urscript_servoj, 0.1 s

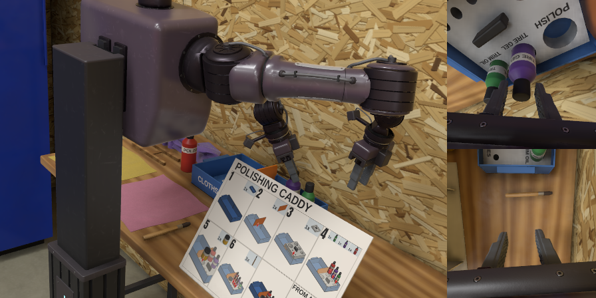R joints 103 65 -112 100 -72 14 34, 472 -312 221, 0 21 -98, 100 0 0, 40. L joints 77 18 -101 86 -46 -21 105, 532 -63 124, 33 -33 -89, 71 70 0, 39. Torso joints 880. Base. Camera -707 -1033 846, 64 66 -39, 74 -67 8
servoj([1.8000, 1.1394, -1.9580, 1.7381, -1.2582, 0.2369, 0.6016]) # right
rq_move(163) # right
servoj([1.3378, 0.3069, -1.7706, 1.5017, -0.8049, -0.3663, 1.8306]) # left
rq_move(164) # left
set_torso([0.880])
set_base([0.000, 0.000, 0.0000])

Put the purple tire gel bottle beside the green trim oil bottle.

servoj([1.3387, 0.3050, -1.7702, 1.5002, -0.8078, -0.3659, 1.8319]) # left
rq_move(135) # left
